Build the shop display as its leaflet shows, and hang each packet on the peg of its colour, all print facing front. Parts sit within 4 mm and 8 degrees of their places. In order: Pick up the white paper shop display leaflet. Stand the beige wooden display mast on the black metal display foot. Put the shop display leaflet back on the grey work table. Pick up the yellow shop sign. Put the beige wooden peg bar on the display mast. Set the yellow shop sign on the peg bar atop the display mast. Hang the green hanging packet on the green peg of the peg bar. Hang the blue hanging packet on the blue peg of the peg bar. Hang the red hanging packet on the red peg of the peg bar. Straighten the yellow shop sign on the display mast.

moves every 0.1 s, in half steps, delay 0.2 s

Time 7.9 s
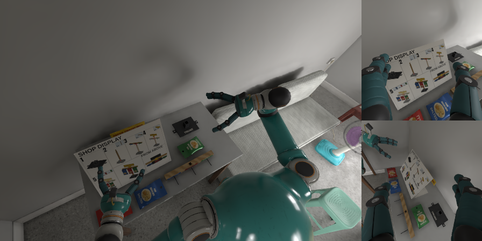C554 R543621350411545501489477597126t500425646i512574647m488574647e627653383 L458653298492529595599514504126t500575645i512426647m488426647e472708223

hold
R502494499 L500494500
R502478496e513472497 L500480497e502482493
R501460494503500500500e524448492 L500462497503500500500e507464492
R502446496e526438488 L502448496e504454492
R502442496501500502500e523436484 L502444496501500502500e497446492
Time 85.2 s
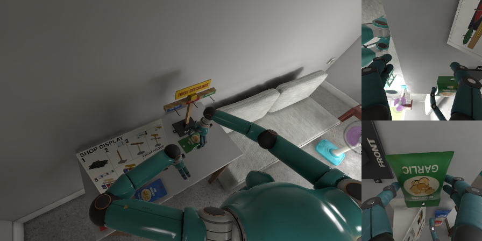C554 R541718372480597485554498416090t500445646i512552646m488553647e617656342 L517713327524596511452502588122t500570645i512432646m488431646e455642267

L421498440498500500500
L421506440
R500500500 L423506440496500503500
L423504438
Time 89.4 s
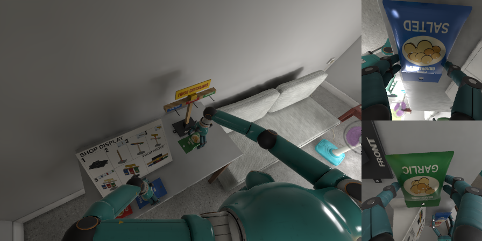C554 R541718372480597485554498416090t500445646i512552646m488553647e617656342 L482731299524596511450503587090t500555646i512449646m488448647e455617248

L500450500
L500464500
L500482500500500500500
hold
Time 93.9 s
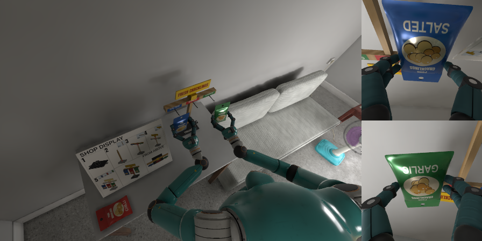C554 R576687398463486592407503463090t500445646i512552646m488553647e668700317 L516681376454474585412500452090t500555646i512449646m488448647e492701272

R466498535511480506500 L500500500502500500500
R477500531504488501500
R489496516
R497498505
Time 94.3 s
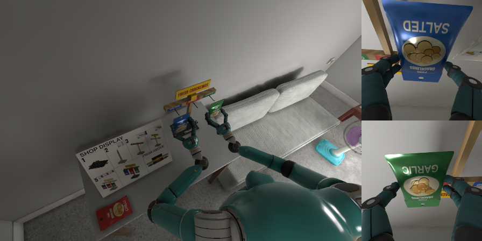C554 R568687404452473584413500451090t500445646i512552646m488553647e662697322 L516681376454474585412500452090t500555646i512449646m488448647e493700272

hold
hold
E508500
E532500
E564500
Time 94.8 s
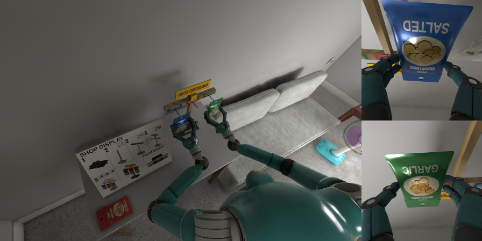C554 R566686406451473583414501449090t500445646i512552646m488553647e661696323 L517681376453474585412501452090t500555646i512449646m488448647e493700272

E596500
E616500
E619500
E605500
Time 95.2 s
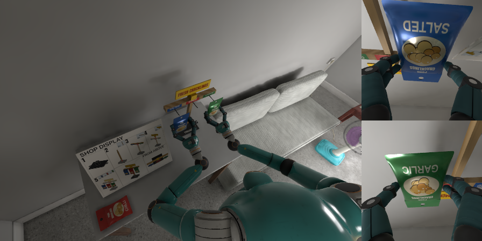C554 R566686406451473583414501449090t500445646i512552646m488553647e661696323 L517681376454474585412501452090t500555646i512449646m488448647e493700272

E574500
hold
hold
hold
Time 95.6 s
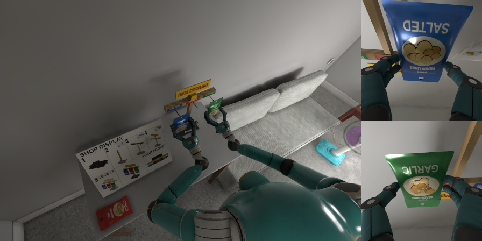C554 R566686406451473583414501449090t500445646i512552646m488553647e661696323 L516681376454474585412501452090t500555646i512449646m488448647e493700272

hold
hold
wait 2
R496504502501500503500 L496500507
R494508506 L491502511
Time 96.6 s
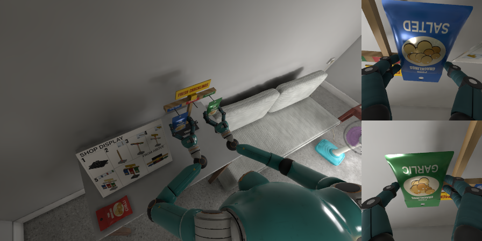C554 R565688408450472582414499448090t500445646i512552646m488553647e660696324 L515681378453474585412501452090t500555646i512449646m488448647e492700273

R494504510 L493502512
R493506512 L493504512
R490504515 L490504515
R489502517 L489502517
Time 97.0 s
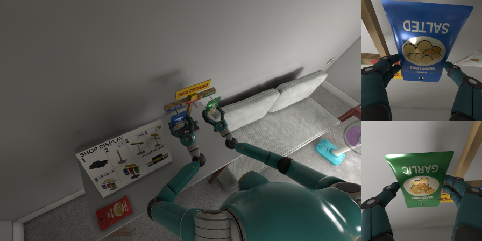C554 R564688410450472582415499448090t500445646i512552646m488553647e658695325 L513682381453474585412501452090t500555646i512449646m488448647e492699274

R489500517 L490500520
R490500515 L491500518e493492515
R494504510 L493504512
R496508507 L496508507
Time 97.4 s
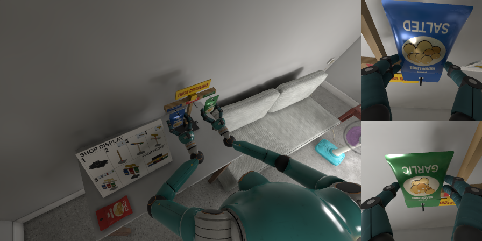C554 R561688414450472582414499448090t500445646i512552646m488553647e654693327 L511682385453474585412501452090t500555646i512449646m488448647e492699276

L498504503
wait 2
L499500502
L498500503
hold
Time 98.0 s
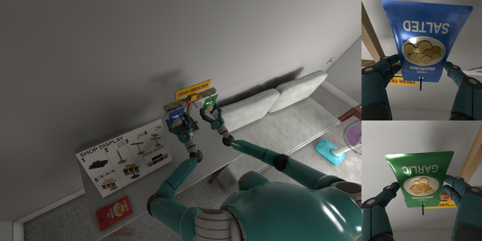C554 R561689415450472582415499448090t500445646i512552646m488553647e652692328 L510683386453474585412501452090t500555646i512449646m488448647e491698278

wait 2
Rt500507500i500495500m500494500 Lt500493500i500505500m500506500
R500502500t500499500i500500501m500500501 Lt500501500i500500501m500500501
Rt500499500i500502500m500502500 Lt500501500i500498500m500498500
R500500500t500498500i500503500m500503500 Lt500502500i500497500m500497500
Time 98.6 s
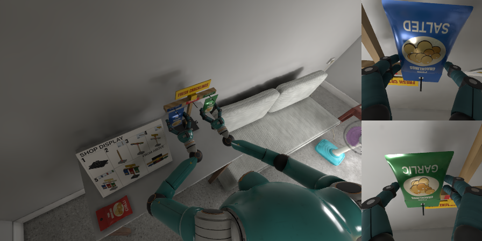C554 R561689415450472582414499448091t500445646i512552646m488553647e652692328 L510683386453474585412501452091t500556645i512449646m488447647e491698278

Rt500497500i500503500m500504500 Lt500503500i500497500m500497500
Rt500493500i500509500m500507500 Lt500507500i500491500m500493500
Rt500492500i500510500m500508500 Lt500507500i500491500m500493500
Rt500495500i500507500 Lt500504500
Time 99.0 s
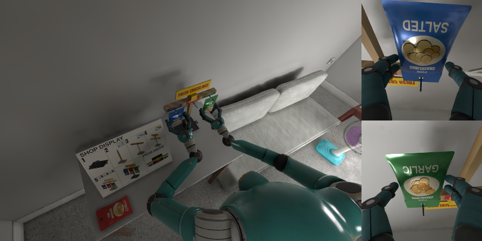C554 R561690415450472582415499448098t500441646i512556646m488557647e652692328 L510683386453474585412501452098t500559645i512445647m488444647e491698278

hold
hold
hold
hold
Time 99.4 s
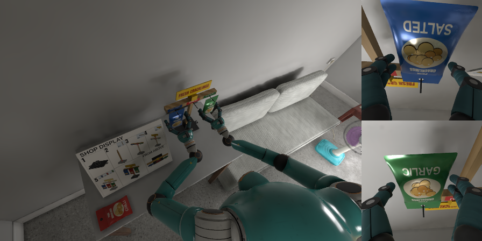C554 R561690415450472582414499448112t500435646i512564647m488564647e652692328 L510683386453474585412501452110t500564645i512437647m488438647e491698278

R504502498 L501500494502500501500
R510504492 L504504486
R519508481501502498500 L512508472
R525512468 L521512459500502500500
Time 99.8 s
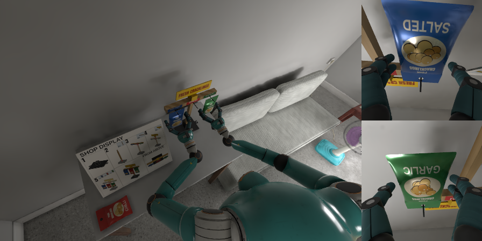C554 R561690415450472582414499448112t500435646i512564647m488564647e653692328 L510683385454473584412501452110t500565645i512437647m488438647e491698278

R535514458 L522512445505496503500t500505500i500494500m500493500
R552510457 L512502435516488508500
R570500478 L494492423522482507500t500504500
R582486511 L471488414521480501500e494506454
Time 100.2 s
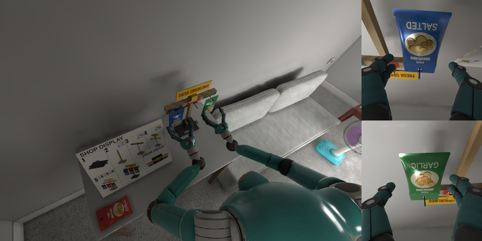C554 R568692407451472583414500449112t500435646i512564647m488564647e660696324 L514685375452470583413500450117t500567645i512433647m488434647e492700272

R591476531 L452494411517482492500
R595474533 L439506417512484484500
R586480525 L434518421508486479500
R568482519e553472502 L431526426504486474500
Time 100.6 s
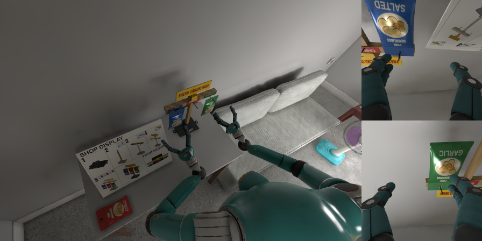C554 R587689410451472583414500449112t500435646i512564647m488564647e675695321 L506684357441461571421510440122t500570645i512431646m488431647e492702261

R545488511 L430534431501488472500
L431542433497488470500e482482435
L431546433497488467500e484478436
R500500500 L431548436495488466500e486476435
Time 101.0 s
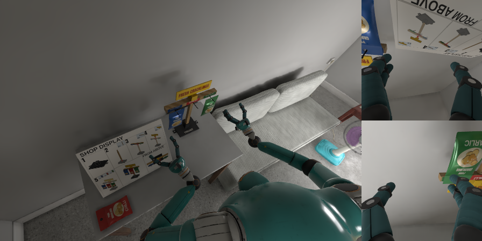C554 R600686413451472583414500449112t500435646i512564647m488564647e687689321 L491690340428473564430526433122t500570645i512431646m488431647e488700246

L435548438493488465500e487472438
L439546439491488466500
L443542441491488466500
L445540445491488466500
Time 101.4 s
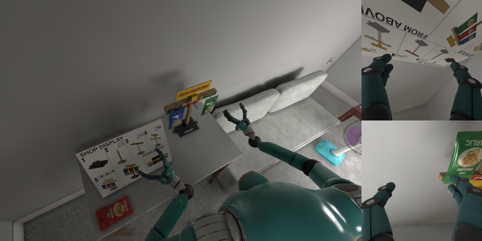C554 R600686413451472583414500449112t500435646i512564647m488564647e688689321 L477700328420492559443537427122t500570645i512431647m488431647e484695231

L448536447491488466500
L453532447489488465500
L456526449488486467500e481458462
L460520451488486467500e480456468
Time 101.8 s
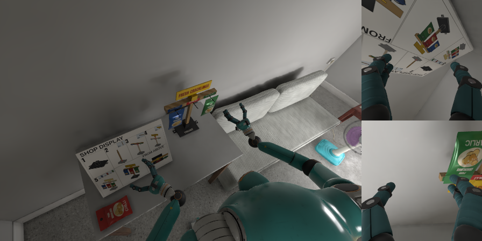C554 R600686413451472583414500449112t500435646i512564647m488564647e687689321 L464710314416521550463545419122t500570645i512431647m488431647e481687219

L463518453488486467500e483456471
L465514455488486467500
L468508457488486467500
L471506456487484468500
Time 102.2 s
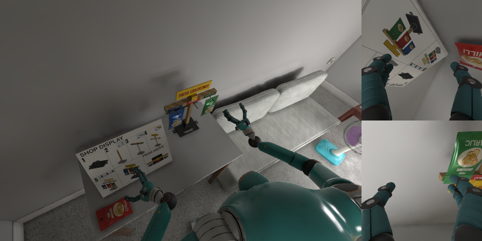C554 R600686413451472582414500449112t500435646i512564647m488564647e688689321 L455715303420546539483544412122t500570645i512431647m488431647e478677211

L473500460487484468500
L477496462487484468500
L478494463488484469500
L480492464488482469500
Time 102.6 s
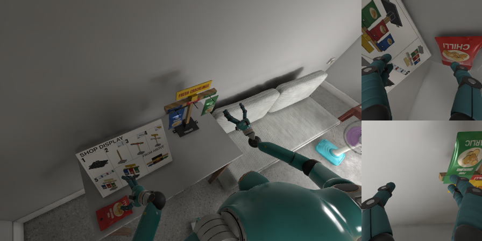C554 R600686413451472583414500449112t500435646i512564647m488564647e687689321 L449716294431567525503538407122t500570645i512431647m488431647e475668207

L483490466487482468500e485472502
L486488470487480468500
L486488473488480469500
L489488476487480471500
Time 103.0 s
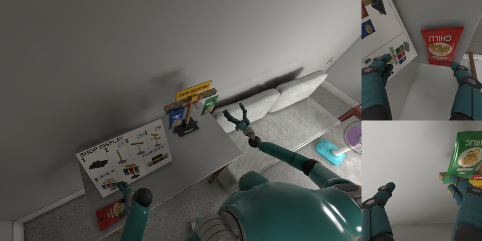C554 R600686413451472583414500449112t500435646i512564647m488564647e687689321 L445715286444582512520528406122t500570645i512431647m488431647e472662205

L491492480487480471500
L492496483490478470500
L491504488491482476500
L494516494492488486500
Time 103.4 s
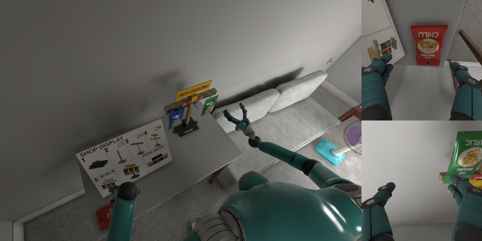C554 R600686413451472583414500449112t500435646i512564647m488564647e688689321 L443713281463593497539512409122t500570645i512431647m488431647e470660208

L498520496
L498510499499498497500
hold
hold
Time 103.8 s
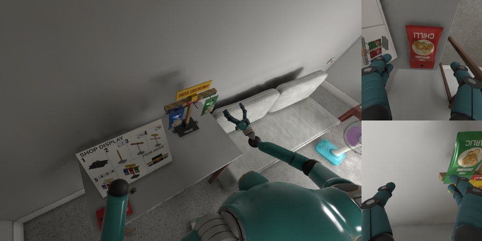C554 R600686413451472583414500449112t500435646i512564647m488564647e688689321 L442715279476596489549502413122t500570645i512431647m488431647e468661211

L499520497t500495500i500504500m500503500
L496540495t500494500i500505500m500504500
L493560493i500505500m500504500
L493570493t500498500i500504500m500504500
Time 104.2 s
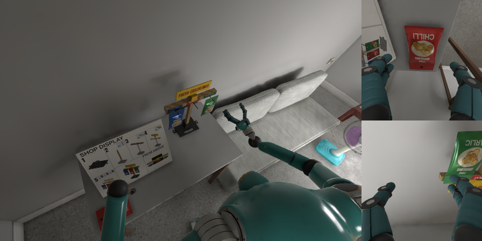C554 R600686413451472583414500449112t500435646i512564647m488564647e688689321 L442717278476597489549502413120t500569646i512432647m488432647e468661211

L494562494503498499500t500498500i500503500m500504500
L495544497t500502500i500501500m500499500
L497534498t500496501i500505501m500503500
L497530498t500499500i500502500m500501500
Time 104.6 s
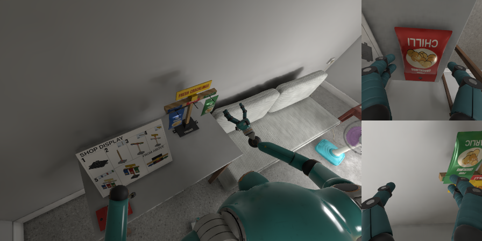C554 R600686413451472583414500449112t500435646i512564647m488564647e688689321 L440732277477597489550502413108t500563646i512438647m488438647e471666211

L498518499t500493501i500505501m500505501
Lt500496500i500502500m500504500
Lt500489500i500511500m500510499
R497500501 Li500512500m500509499
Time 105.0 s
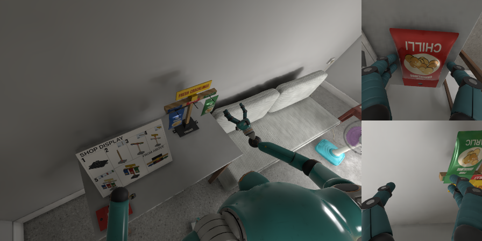C554 R600686413451472583414500449112t500435646i512564647m488564647e688689321 L440736277476597490550503413104t500562646i512441647m488440648e472669211

Lt500489500i500513500m500510499
Lt500499501i500514501m500499500
Lt500498501i500504501m500503500
Lt500492501i500506501m500508500
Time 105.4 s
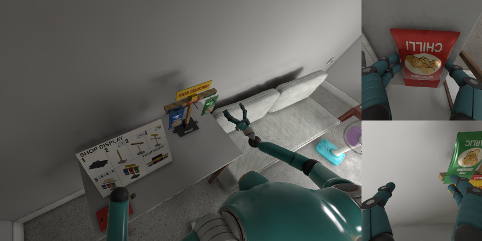C554 R600686413451472583414500449112t500435646i512564647m488564647e687689321 L440736277476597490550503413094t500557645i512445646m488448646e472669211

Lt500486501i500508501m500513500
hold
Lt500484500i500513501m500515500
hold
L501502498
L502494497
L500476496
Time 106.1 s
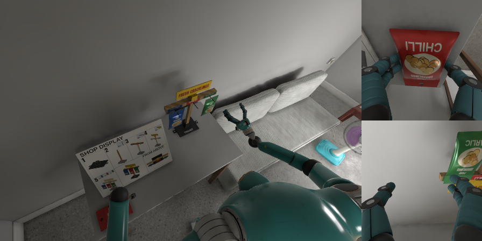C554 R600686413451472583414500449112t500435646i512564647m488564647e687689321 L440736277476597490550504413091t500555646i512447646m488448646e472669211

L498456499
L500444500
L500442500
L500450500
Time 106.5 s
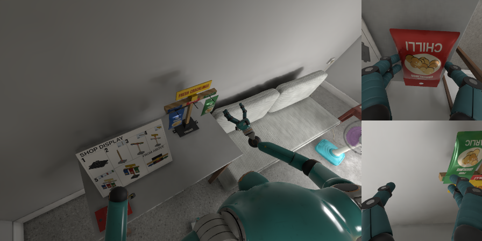C554 R599686413451472583414500449112t500435646i512564647m488564647e687689321 L440731277477597490550503413090t500556645i512449646m488448646e471666210

L500464500
L500480500
hold
hold
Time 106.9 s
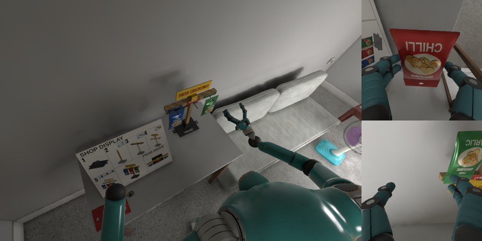C554 R600686413451472583414500449112t500435646i512564647m488564647e687689321 L440720277477597490550503413090t500556645i512449646m488448646e470662210

hold
L500496507503504507500
L499490516508508514500
L501484524511512524500
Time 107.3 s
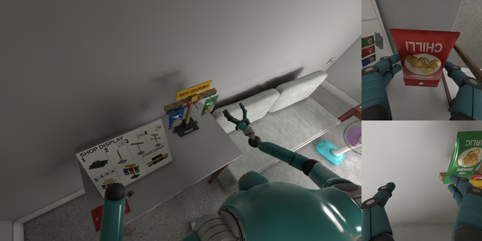C554 R600686413451472583414500449112t500435646i512564647m488564647e687689321 L440719277476597490550503413090t500556645i512449646m488448646e469662210

L503482530514514530500
L503480533516516531500
L502478534516516531500
L504478535515516533500
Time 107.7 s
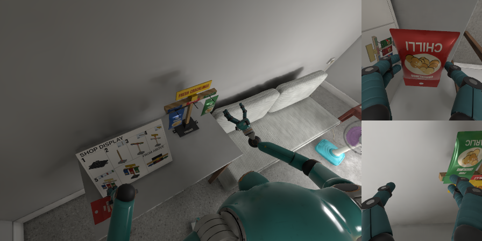C554 R600686413451472583414500449112t500435646i512564647m488564647e687689321 L440715283458591502539520410090t500556645i512449646m488448646e471662208

L505478538514514535500
L508476540512514533500
L511476542510514532500
L514476542509514534500
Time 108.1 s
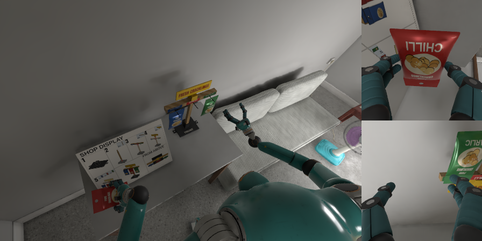C554 R600686413451472583414500449112t500435646i512564647m488564647e687689321 L440710291438577517521537410090t500556645i512449646m488448646e472663206

L517474544508514536500
L524474545508514536500
L530476547506514536500
L535476550504514535500
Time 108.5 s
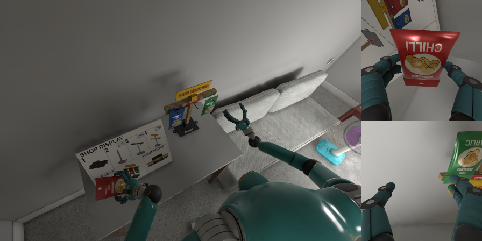C554 R600686413451472583414500449112t500435646i512564647m488564647e687689321 L443705300425560528504546411090t500556645i512449646m488449646e471666211

L543476552502516534500
L553476554501516536500
L563476558501516536500
L572478562499516535500e519560568
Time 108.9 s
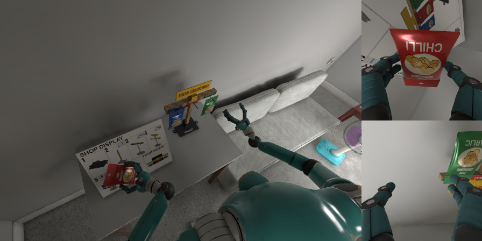C554 R600686413451472583414500449112t500435646i512564647m488564647e687689321 L450699311415537538481546413090t500556645i512449646m488449646e469672221

L579482563497516531500e547580560
L586484563496514528500i500509500m500516500e570594546
L590486560496514528500e569580548
L590488560496516526500
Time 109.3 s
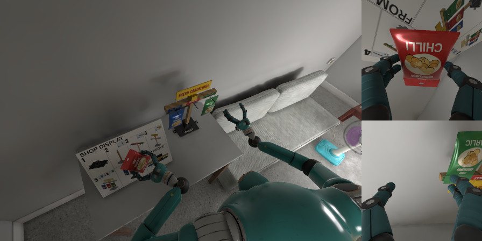C554 R599686413451472583414500449112t500435646i512564647m488564647e687689321 L468694326414513550458537417090t500556645i512449646m488449646e474686234

L590490560496516521500
L590494560497516520500
L590496560497514520500
L590496560496514518500e538520568
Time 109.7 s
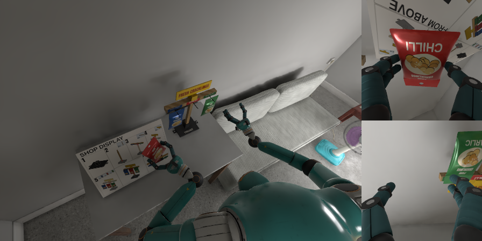C554 R599686413451472583414500449112t500435646i512564647m488564647e687689321 L489691339419499559443526422090t500556645i512449646m488449646e487699247

L590496560497516517500e536514567
L587498561498516515500e538512564
L587500564498516515500e541510563
L585498567499516513500
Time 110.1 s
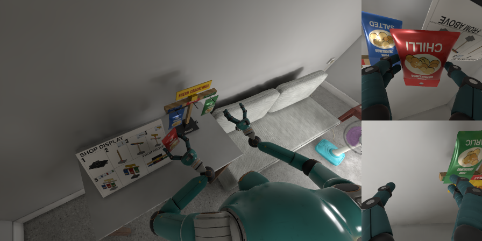C554 R600686413451472583414500449112t500435646i512564647m488564647e687689321 L509690353427490567432515428090t500556645i512449646m488449646e496704262

L584500569499518513500
L581500571499520513500
L576500575500522514500
L567500582502524515500e517482560
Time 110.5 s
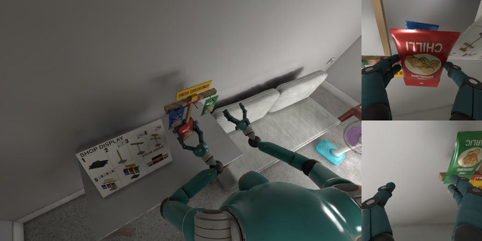C554 R600686413451472583414500449112t500435646i512564647m488564647e687689321 L528690368437483576423507437090t500556645i512449646m488449646e506706275

L554500583505526515500e506476558
L525498570504520509500e497478543
L498496548502512504500e491482525
L491498525e491490511
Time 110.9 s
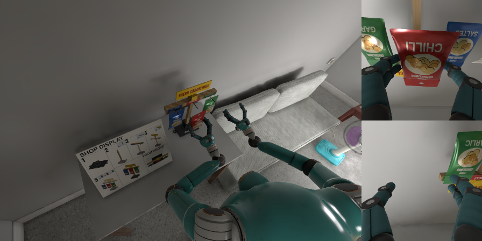C554 R600686413451472583414500449112t500435646i512564647m488564647e687689321 L542689385453474584413499451090t500556645i512449646m488449646e511703288

hold
hold
hold
L500500504498500499500
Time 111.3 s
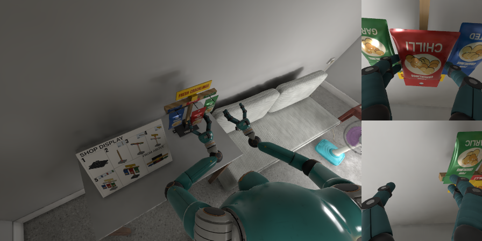C554 R599686413451472583414500449112t500435646i512564647m488564647e687689321 L541689390456473586411499454090t500556645i512449646m488449646e510700292

L498502511
L497500512
L495500511
L495500511
L494502510
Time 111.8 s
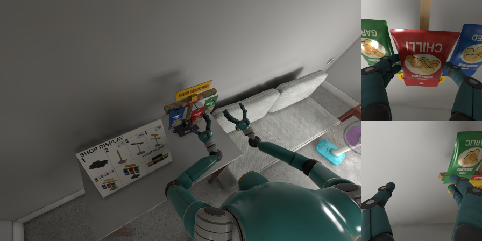C554 R600686413451472583414500449112t500435646i512564647m488564647e687689321 L541689392456474586411499454090t500556645i512449646m488449646e510700293

L493504512
L492504514
L492502516
L490502515
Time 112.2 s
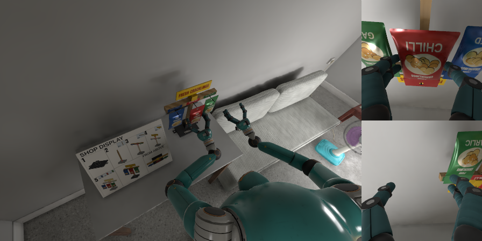C554 R600686413451472583414500449112t500435646i512564647m488564647e687689321 L539689394456474586411499454090t500556645i512449646m488449646e510699294

L490502515
L490502515
L493504512
L496506507
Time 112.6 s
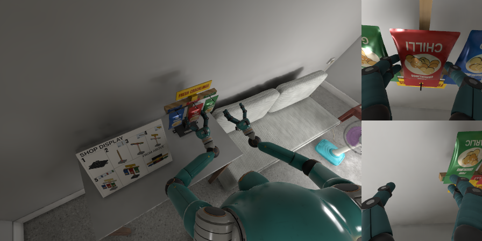C554 R600686413451472583414500449112t500435646i512564647m488564647e687689321 L537690398456474586411499454090t500556645i512449646m488449646e510698295

L500504504
hold
hold
hold
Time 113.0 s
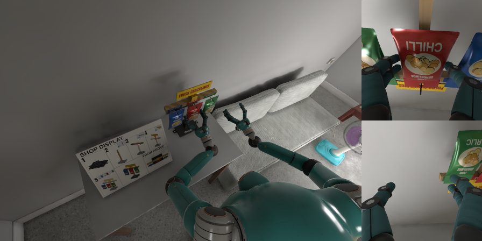C554 R600686413451472583414500449112t500435646i512564647m488564647e687689321 L536691400456474586411499454090t500556645i512449646m488449646e510698296

hold
hold
L497504501
L496504502
L498504503
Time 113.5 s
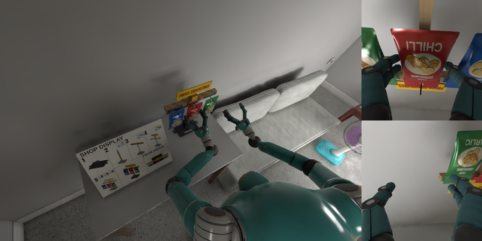C554 R600686413451472583414500449112t500435646i512564647m488564647e687689321 L536691400456474586411499454090t500556645i512449646m488449646e511698296

hold
L500504500497500501500
hold
hold
